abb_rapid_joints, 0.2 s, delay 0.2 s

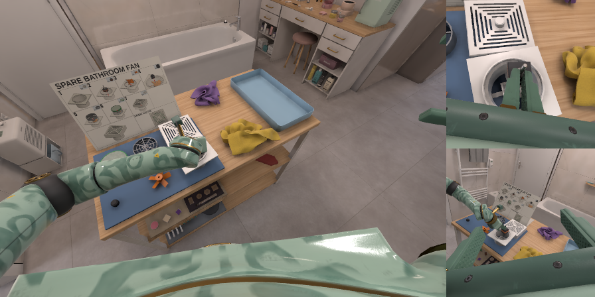R joints -16 48 68 137 -75 87 -75, 277 -320 514, 58 81 -14, 77 -47 43, 110. L joints 52 23 -80 105 38 -102 -67, 500 67 138, 71 3 -70, 5 -100 0, 5. Torso joints 429. Base. Camera 110 -9 635, 57 -7 -82, -11 -99 0
T_ROB_R: MoveAbsJ [-15.7,47.8,68.3,136.5,-75.2,86.8,-75.3], vmax, fine, tool0;
T_ROB_R: g_MoveTo 110.0;
T_ROB_L: MoveAbsJ [51.7,23.1,-80.2,104.6,38.1,-101.5,-66.5], vmax, fine, tool0;
T_ROB_L: g_MoveTo 5.1;
Set_torso [428.8];
Set_base [0.0,0.0,0.0];

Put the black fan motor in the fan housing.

T_ROB_L: MoveAbsJ [49.0,19.7,-77.7,103.2,39.9,-110.1,-60.1], vmax, fine, tool0;
T_ROB_L: g_MoveTo 0.0;
Set_base [0.0,0.2,0.0];
